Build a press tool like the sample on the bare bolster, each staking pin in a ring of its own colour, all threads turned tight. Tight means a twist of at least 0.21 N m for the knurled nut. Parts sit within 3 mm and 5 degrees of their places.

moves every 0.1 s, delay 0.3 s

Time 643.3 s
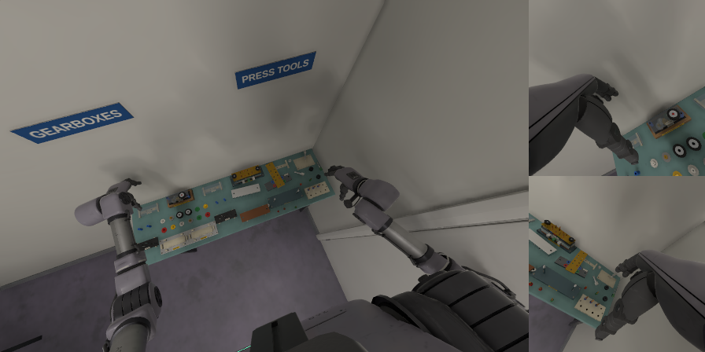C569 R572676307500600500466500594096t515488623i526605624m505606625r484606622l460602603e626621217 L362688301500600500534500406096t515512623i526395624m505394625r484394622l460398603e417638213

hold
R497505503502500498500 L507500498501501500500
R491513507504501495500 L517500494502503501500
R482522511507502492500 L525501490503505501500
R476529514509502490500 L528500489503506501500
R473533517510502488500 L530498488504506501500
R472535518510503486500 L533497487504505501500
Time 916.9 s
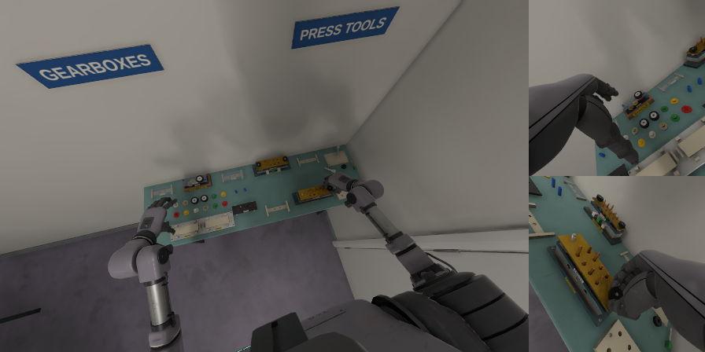C569 R578715315499600499444501583019t511530623i522562624m505565625r489540561l473538555e612638224 L409677274501597523511523403096t515512623i526395624m505394625r484394622l460398603e441651167

R501500501501543499500t517537483r500501498l500501498
R501500500501523499500t519537483
R498500499
Rt519536483i499483494m500482491r500501499l500501499
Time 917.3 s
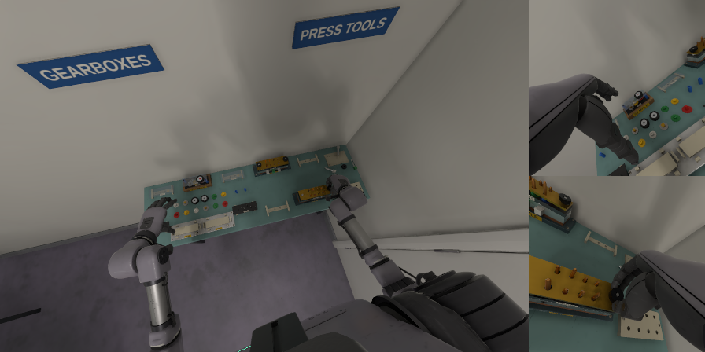C569 R587713315499600499514501599017t504531623i522562624m505564625r488541558l473538553e603645214 L417675275501597523510523403096t515512623i526395624m505394625r484394622l460398603e449649168

Rt518535484i499484495m500482492
Rt510518495i499492498m500491497
Rt499500500i500499500m500499500r500499501l500499501
Rt498500500i500500499m500501500
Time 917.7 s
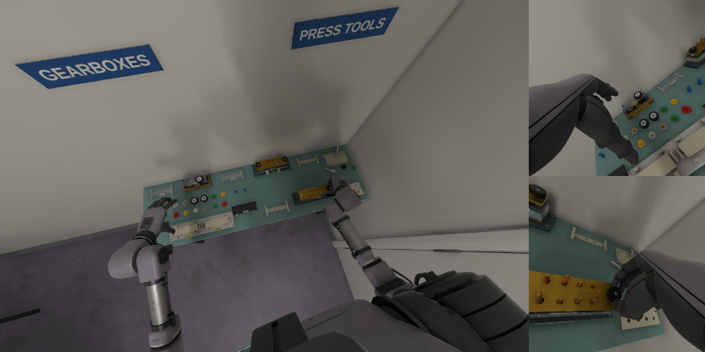C569 R587713315500600500524500597017t506531623i522564624m505562624r488543556l472539551e598646213 L418675275501597523510523403096t515512623i526395624m505394625r484394622l460398603e448649168

Rt500500499
R498501500499501500500t501500499i500501499m500500499
Rt501499499i500501500m500501499
Rt502494501i500505501m500505500r500500501
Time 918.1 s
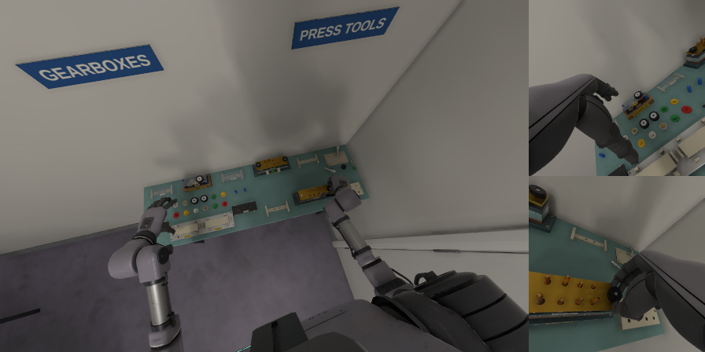C569 R587713315500600500524500597020t504530623i522565624m505564625r488542557l473539552e598646213 L417675275501597523510523403096t515512623i526395624m505394625r484394622l460398603e448649167

Rt507492501i501508501m500507500r500499504l500499504
Rt508494502i501508501m500507501r500499505l500499505
Rt506498501i501507501m500503501r500499506l500499505
Rt503501501r500499505l500500503
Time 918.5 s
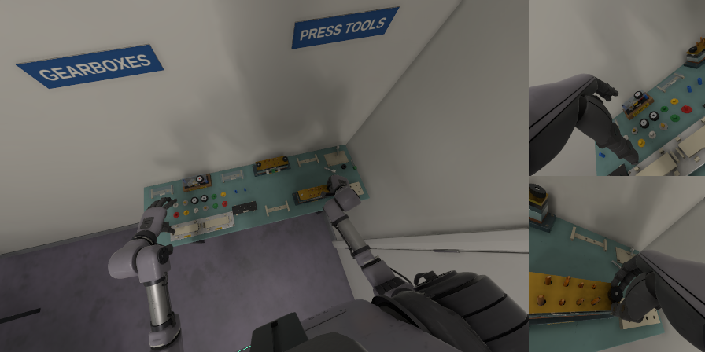C569 R586713315500600499525501597027t506526623i522568624m505568625r488542558l473539552e597647214 L417675275501597523510523403096t515512623i526395624m505394625r484394622l460398603e448649168

Rt502501500i500499500m500500501r500499504l500500502
Rt502504500i500499500r500500502
Rt502511498i500495499m500496499r500500499l500500499
Rt503519496i499492499m500493498r500500497l500500497
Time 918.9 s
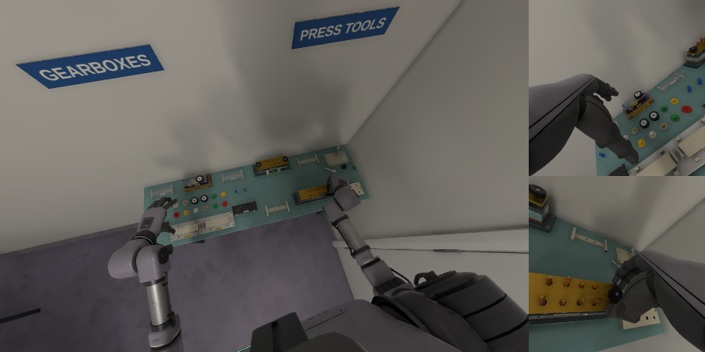C569 R586713315500600500525501597038t513521624i523576625m505571625r489540565l473537558e597647214 L417675275501597523510523403096t515512623i526395624m505394625r484394622l460398603e448649168

R500493500t503521495i499492499m500492498
R500482501t503518496i499493499m500496499r500500497l500500498
R500480501t501492501i500501500m500504501r500500503l500500503
Rt500487502i500504501
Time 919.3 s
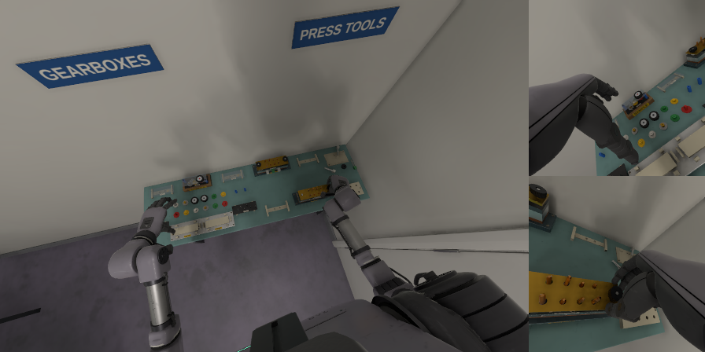C569 R578715315500600499524501597032t513524624i523573625m505567624r489540564l473538557e590649214 L409677274501597523511523403096t515512623i526395624m505394625r484394622l460398603e441651167

R500497500t499487502
Rt499496501
R500500500
hold
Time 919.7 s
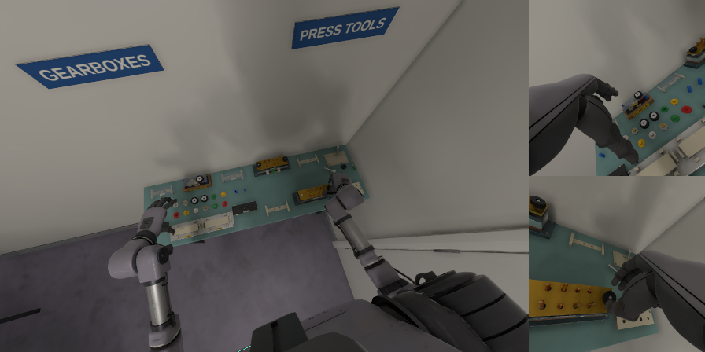C569 R586707315500600499525501597031t515525624i523570625m505570625r489540566l473537559e600646213 L417675275501597523510523403096t515512623i526395624m505394625r484394622l460398603e448649167

R500498500500504500500t500499500i500501500m500501500
R500495500500512500500
R500493501500519500500
R499493500500522500500
R500493500500521500500
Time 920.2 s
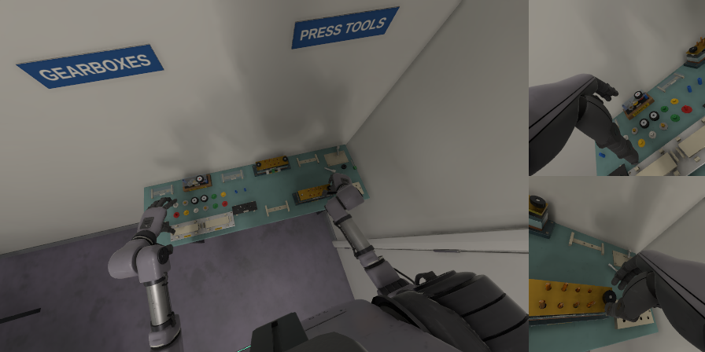C569 R587707315500600499527501596034t515522625i523571625m505571625r489540566l473538559e599646213 L417675275501597523510523403096t515512623i526395624m505394625r484394622l460398603e449649168

R500493500500521500500
R500493500500521499500
R499493500500521499500
R499495500500516499500
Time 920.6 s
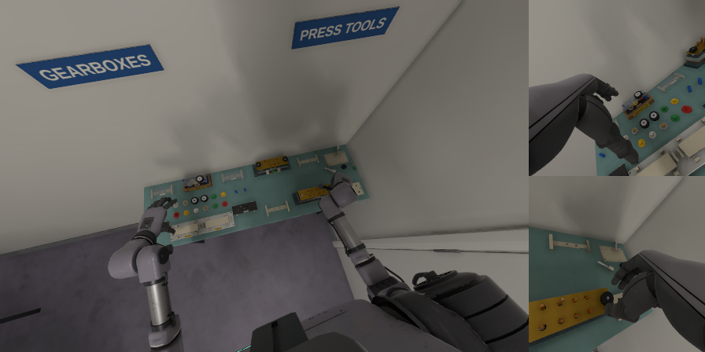C569 R586704315499600500552501585035t515522624i523572625m505572625r489540566l473538559e593648214 L417675275501597523510523403096t515512623i526395624m505394625r484394622l460398603e449649168

R500497501500508500500
hold
R500500500500500500500
hold
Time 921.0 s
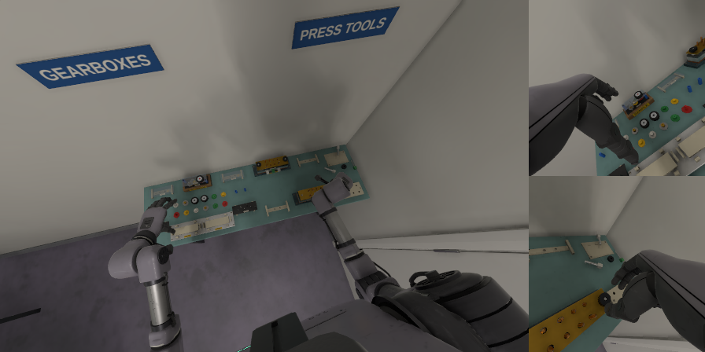C569 R586701315500600500574500568035t515522624i523572625m505572625r489540566l473538559e586650218 L417675275501597523510523403096t515512623i526395624m505394625r484394622l460398603e449649168

hold
B500499503
B498496513
B497491529
